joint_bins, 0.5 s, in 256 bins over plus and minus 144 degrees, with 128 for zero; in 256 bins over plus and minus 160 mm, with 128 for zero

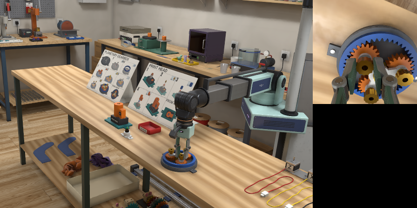R joints -55 93 154 154 0 -93 168, 491 626 62, 0 0 -100, 92 -40 0, 24. Torso joints 613. Base. Camera 504 1917 707, 8 -94 -32, -99 -10 5

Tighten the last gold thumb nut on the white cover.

128 128 128 128 128 128 117 104 128 128 128 128
